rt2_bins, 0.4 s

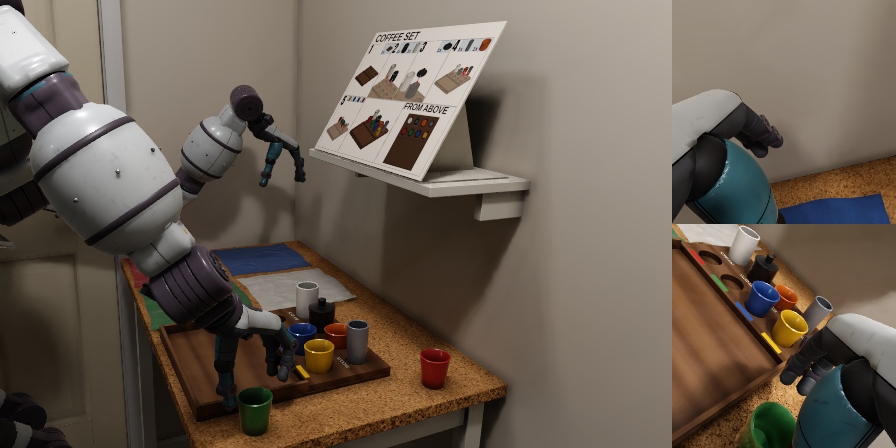R 265 -731 85, 8 1 -100, 99 13 8, 82, tips 21 7 153, 30 109 155, 5 109 155. L 839 -112 264, 0 0 -100, -100 0 0, 119, tips 21 13 152, 30 -130 154, 6 -130 154. Base. Camera -231 -1388 570, 69 68 -26, 71 -71 4

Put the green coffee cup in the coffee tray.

0 128 128 110 128 128 128 79 128 128 128 128 128 128 128 128 128 128 128 128 128 128 128 0 128 128 128 128 128 128 128 128 128 128 128 128
